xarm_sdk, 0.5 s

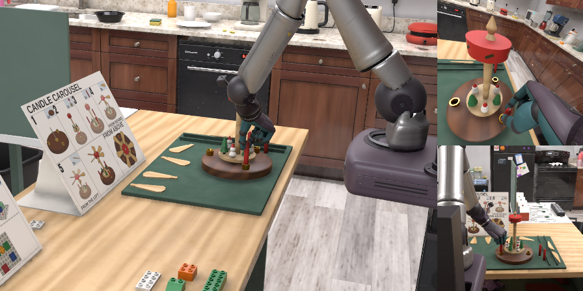R 458 -144 113, 29 -17 -94, -49 -87 0, 4, tips 15 29 124, 17 53 126, 7 44 67, -10 41 61, -21 40 55. Base. Camera -16 1450 689, 31 -89 -33, -94 -35 4
arm.set_servo_cartesian([458.0, -143.5, 113.5, -179.9, -19.8, -29.7])
arm.set_gripper_position(39)
arm.move_thumb(15.2, 29.0, 124.1)
arm.move_index(16.8, 53.2, 125.9)
arm.move_middle(6.6, 43.5, 67.5)
arm.move_ring(-9.9, 41.5, 60.5)
arm.move_little(-21.1, 40.3, 54.8)
base.move(0.0, 0.0, 0.0)

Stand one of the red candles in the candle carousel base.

arm.set_servo_cartesian([457.5, -143.8, 98.9, -179.8, -19.8, -29.7])
arm.set_gripper_position(0)
arm.move_thumb(15.4, 33.9, 123.1)
arm.move_index(17.4, 48.5, 124.4)
arm.move_middle(6.6, 43.5, 67.6)
arm.move_ring(-10.1, 41.5, 60.1)
arm.move_little(-21.1, 40.4, 54.5)
